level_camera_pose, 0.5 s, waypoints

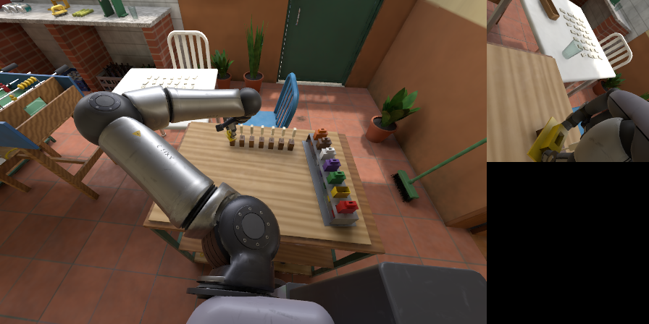R -46 447 482, -1 100 0, -46 0 89, 15, tips 13 21 104, 13 58 105, 5 38 53, -8 36 47. Base. Head -85 52. Camera 1419, 0 79 61, 100 0 0
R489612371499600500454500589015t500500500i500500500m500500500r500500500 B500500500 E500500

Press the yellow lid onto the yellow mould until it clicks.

R509608375499600500487500599001t502513497i502487497
